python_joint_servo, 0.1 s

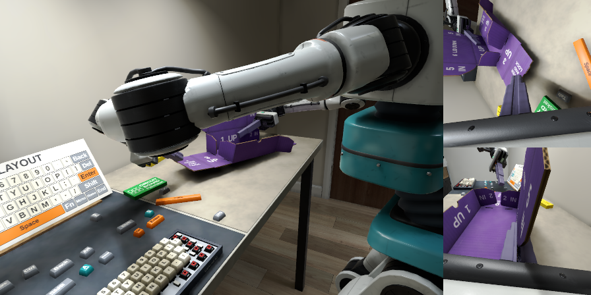R joints 55 24 -53 42 -47 75 -94, 590 -60 60, 3 97 -24, 100 -5 -8, 3. L joints 65 69 -76 83 -46 61 -147, 517 278 86, 21 -75 -62, -52 45 -72, 0. Torso joints 328. Base. Camera -109 683 367, 69 -64 -33, -69 -72 -4
right.servo_j([0.954, 0.412, -0.933, 0.728, -0.828, 1.311, -1.634])
right.gripper.move(0.003)
left.servo_j([1.143, 1.202, -1.327, 1.448, -0.806, 1.061, -2.557])
left.gripper.move(0.000)
torso.move(0.328)
base.move(0.000, 0.000, 0.000)

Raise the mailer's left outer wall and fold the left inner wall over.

right.servo_j([0.951, 0.410, -0.925, 0.718, -0.819, 1.319, -1.644])
right.gripper.move(0.000)
left.servo_j([1.059, 1.237, -1.292, 1.467, -0.785, 0.997, -2.803])
